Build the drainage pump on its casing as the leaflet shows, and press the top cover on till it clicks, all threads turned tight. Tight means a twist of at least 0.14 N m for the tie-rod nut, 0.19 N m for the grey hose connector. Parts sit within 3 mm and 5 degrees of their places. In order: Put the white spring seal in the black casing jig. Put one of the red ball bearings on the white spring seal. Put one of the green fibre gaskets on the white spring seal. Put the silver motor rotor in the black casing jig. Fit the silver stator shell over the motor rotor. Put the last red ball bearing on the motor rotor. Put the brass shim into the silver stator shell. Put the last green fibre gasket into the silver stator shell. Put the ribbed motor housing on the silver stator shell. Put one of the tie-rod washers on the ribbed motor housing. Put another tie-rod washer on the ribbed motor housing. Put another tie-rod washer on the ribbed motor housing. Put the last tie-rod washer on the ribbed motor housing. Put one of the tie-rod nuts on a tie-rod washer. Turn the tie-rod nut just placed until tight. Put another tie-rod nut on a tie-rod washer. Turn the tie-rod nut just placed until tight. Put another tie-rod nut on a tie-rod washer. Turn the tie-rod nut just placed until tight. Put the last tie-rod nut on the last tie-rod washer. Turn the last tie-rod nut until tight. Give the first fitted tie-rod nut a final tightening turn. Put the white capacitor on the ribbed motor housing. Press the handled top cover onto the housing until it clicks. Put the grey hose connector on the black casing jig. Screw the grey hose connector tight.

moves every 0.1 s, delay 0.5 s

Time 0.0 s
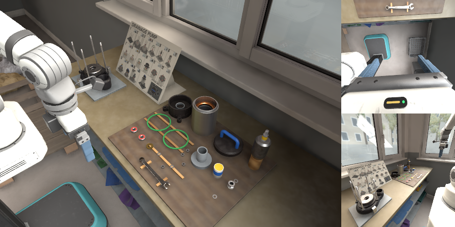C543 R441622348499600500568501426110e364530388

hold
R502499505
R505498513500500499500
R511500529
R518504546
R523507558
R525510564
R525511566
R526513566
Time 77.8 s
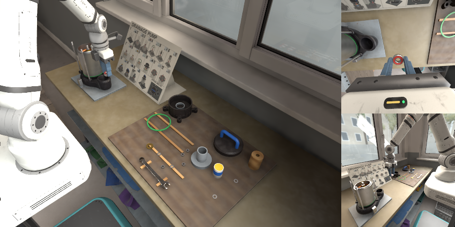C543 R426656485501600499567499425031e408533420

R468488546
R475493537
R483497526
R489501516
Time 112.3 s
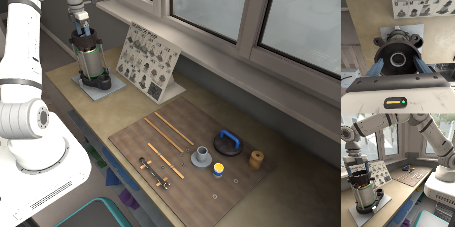C543 R394637534500600500567500426086e395551445

R499509499
R499509499
R500507499
R500505499
R500504499
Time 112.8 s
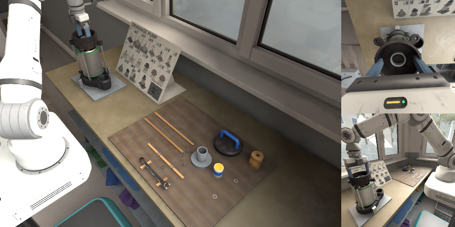C543 R394640534500600500567500426086e395552445

hold
hold
R500502500500500501488
hold
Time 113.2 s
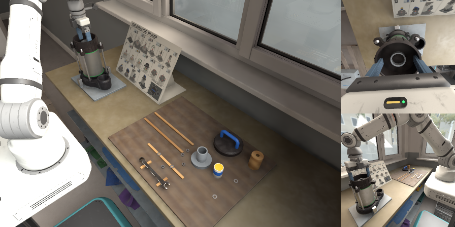C543 R394645534500600500567500426086e395553446

hold
hold
R500500499
hold
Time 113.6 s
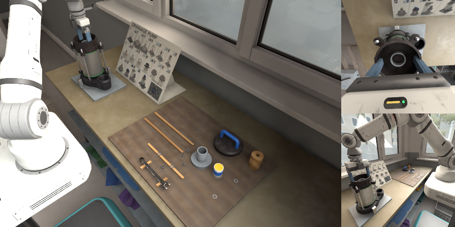C543 R393645534501600500567499426085e394553447

hold
R500498500
R500491500
R500482500500500500460
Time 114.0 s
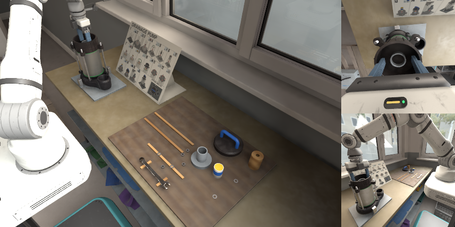C543 R393645534500600500567500426074e395554447

R500470499500500500460
R501463497500500500460
R508466489500500500460
R517476479500499500465
R529487465500498500500
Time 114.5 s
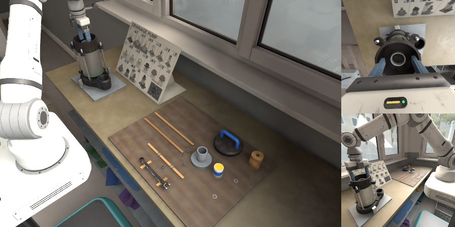C543 R393643534500600500567500426074e395553446

R538496454500497500500
R543503447500496500500
R543508447
R542512448499497499500
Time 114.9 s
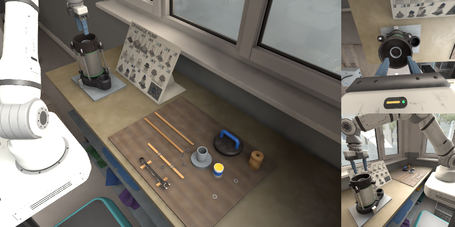C543 R396629531500600500567500426046e395548442

R542514448499496499500
R543515448
R543516448500497500500
R542517449499497499500
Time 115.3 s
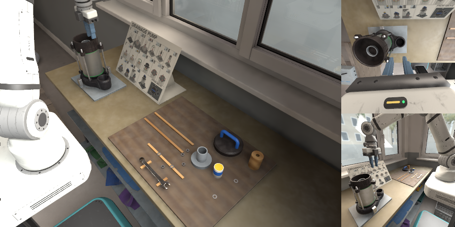C543 R412628511499600501571501429025e401536427

R542518449499497499500
R542519449499497499500
R542519449500497499500
R542520449500497499500
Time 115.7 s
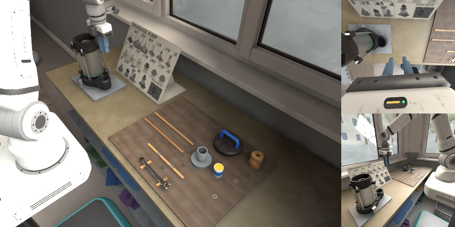C543 R432635485499600501574501433025e408528409

R542520449499497500500
R543520450499497500500
R543521450499496499500
R542521450
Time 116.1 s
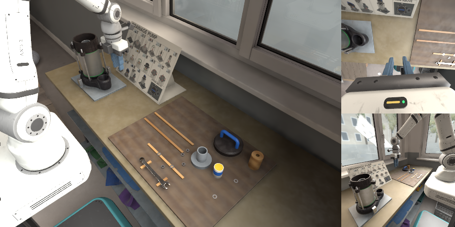C543 R450643463500600501577501437025e413525401

R542522449499497499500
R543522450499497499500
R543522450499497499500
R543522450500497499500
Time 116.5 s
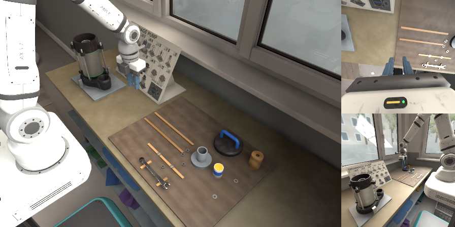C543 R465651444499600501580501440025e419526397

R543523449500497499500
R543524449499497499500
R543524450499497499500
R543524450499497499500
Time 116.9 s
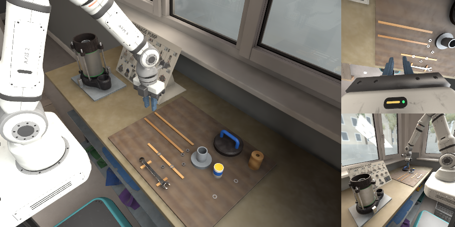C543 R483660422499600500583501444025e431528393

R543524450499497500500
R543524450499497500500
R543525450499497499500
R542525450499496499500
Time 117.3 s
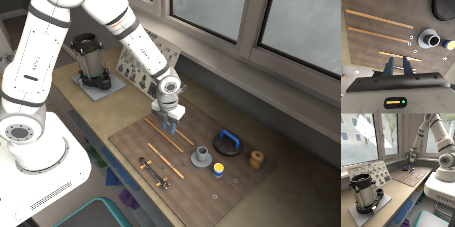C543 R500670400500600501585501448025e446534387

R541525451
R537523457500498499500
R531520464500498499500
R521515475499498499500
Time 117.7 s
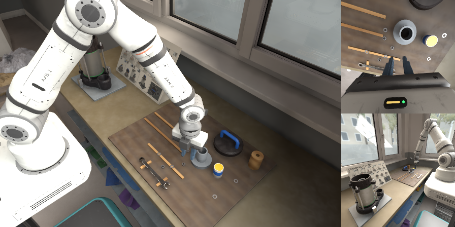C543 R517681379499600500587501451025e462544377

R513510486
R506504494
R502501498500500500500
hold
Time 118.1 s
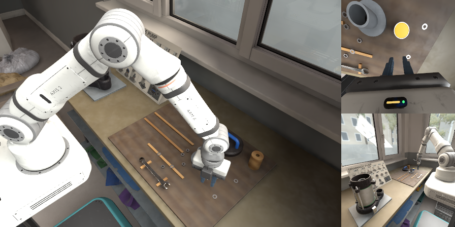C543 R533691359500600501589501455025e474558365

hold
R501505501
R500511502
R500514502
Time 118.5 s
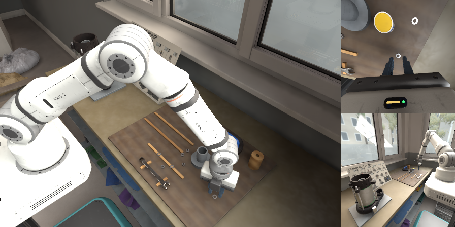C543 R538694353500600500590500456025e478564361

R500514501
R501511500
R500507500
R500503500
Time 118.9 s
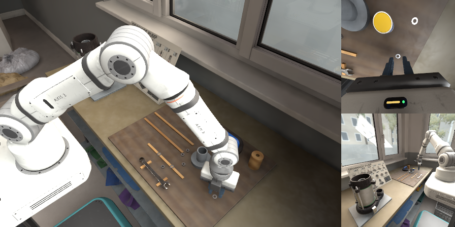C543 R538696353500600500590500456025e479565361

hold
hold
R500502500500500500487
hold
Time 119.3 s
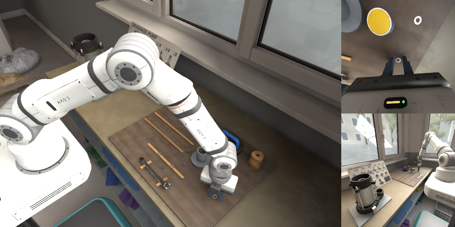C543 R538701354500600500590500456025e481569361

hold
R501502499
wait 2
R499495501
R496486503
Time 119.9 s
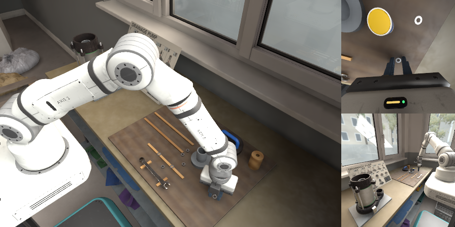C543 R538701354500600500590500456016e481569361

R487475514500499500500
R476470526500498500500
R467469537500497500500
R461471543500497500500
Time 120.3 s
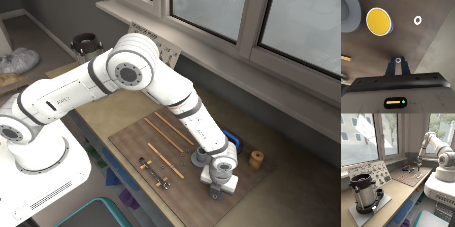C543 R538701354500600500590500456015e481568361

R458474546500497500500
R457476547500497500500
R457478547501497501500
R457479547501496501500
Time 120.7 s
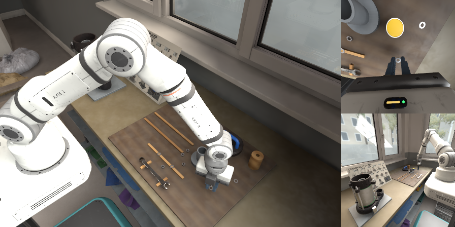C543 R531691362500600500591500458015e473556367

R457480548500496501500
R456480549500497501500
R456481549501497500500
R456482548501497500500
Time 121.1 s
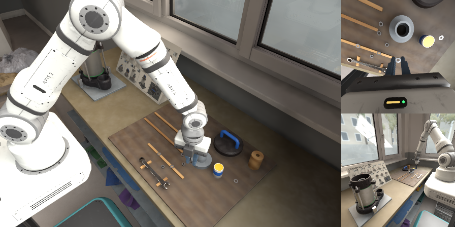C543 R513679382501600499593499462015e459542378

R456482549501496501500
R456482550500496501500
R456483549500497501500
R456483549501497501500
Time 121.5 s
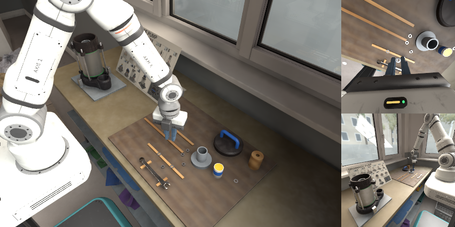C543 R495671402500600499594500467015e443533388

R456484550501496501500
R455484550501496501500
R455484550501497501500
R456484550501497501500
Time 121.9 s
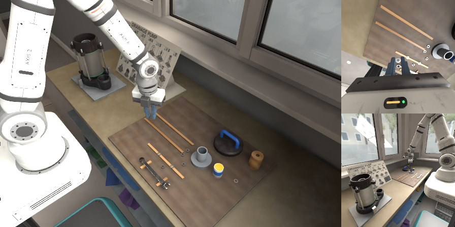C543 R478664420501600499596499472015e432529393

R456484550500496501500
R455484551500496501500
R455485551501497501500
R455486550501497501500
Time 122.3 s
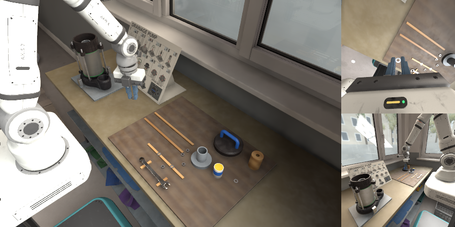C543 R460657441501600499597499477015e420526398

R455486550501496501500
R455485551500496501500
R455486551500497501500
R455487551501497501500
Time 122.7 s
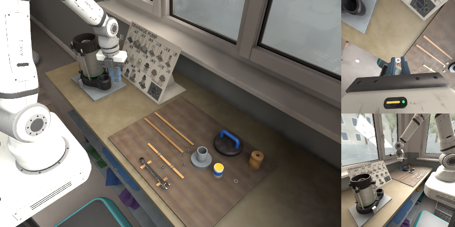C543 R438649465501600499598499482015e410526405

R456487550501497500500
R458488547500497500500
R464491540500497501500
R472493531501497501500
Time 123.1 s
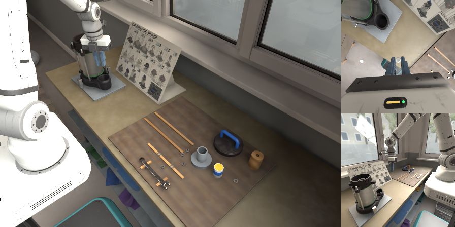C543 R422644483500600500599500487015e405528412

R481495521
R487497514
R492499510500499500500
R495500506
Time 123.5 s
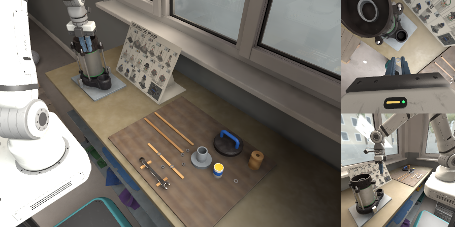C543 R401638507501600499600499492015e397536426

hold
hold
hold
R500506500
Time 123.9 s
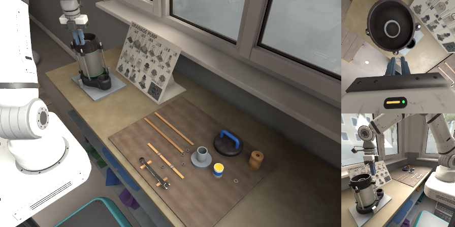C543 R394636515500600500600500494015e395539431

R499512499
R499516499
R500516500
R500513500
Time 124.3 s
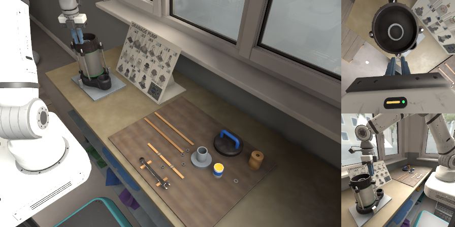C543 R393636516500600500600500495015e394539431

R500508500
R500504500
hold
R500501500
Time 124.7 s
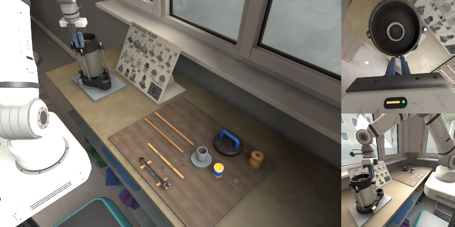C543 R392642516500600500600500495015e394540433

hold
R500500500
R500503500
R500507500
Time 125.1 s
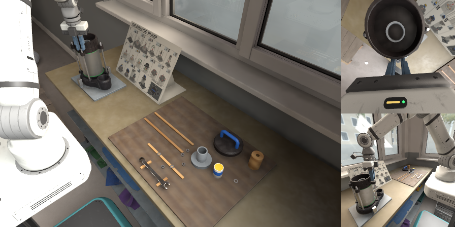C543 R393645516500600500600500495015e394541434

R500507500
R500506500500500500507
hold
hold
hold
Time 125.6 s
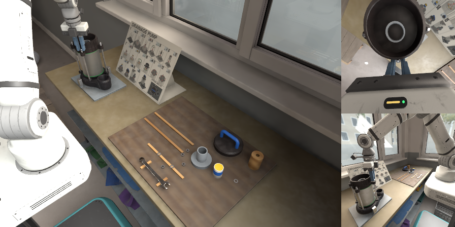C543 R393646516500600500600500495015e394542434

hold
hold
R500492500
R501483499500500500504
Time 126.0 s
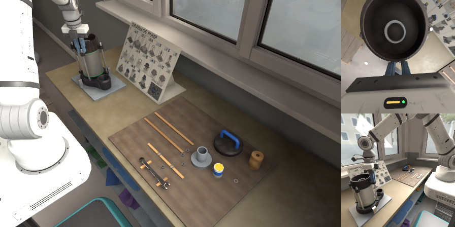C543 R393648516500600500600500495020e394542435

R506478495
R513480488500501500500
R528484476500502500500
R541490465500503500500
R549495458500504500500
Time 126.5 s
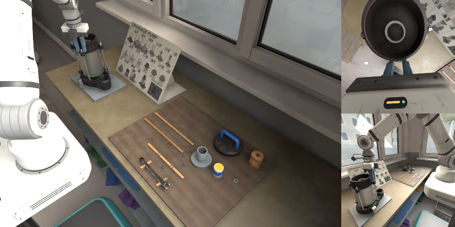C543 R393645516500600500600500495022e394541434

R550500456500503500500
R551503456500503500500
R552505456499504500500
R552507456499504499500
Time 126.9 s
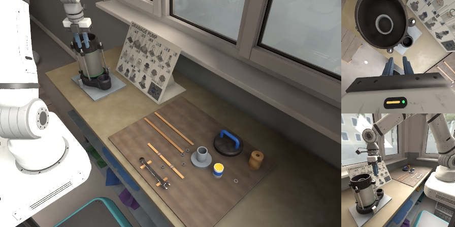C543 R401638509500600500600500493026e397537428

R551508456500503499500
R551509456500503499500
R552510455499503499500
R552511456499503499500
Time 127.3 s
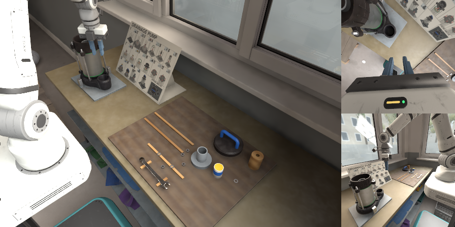C543 R425639487499600500599501487026e406528412

R551511456499503499500
R551512456499504500500
R552513457500504499500
R552514457499503499500
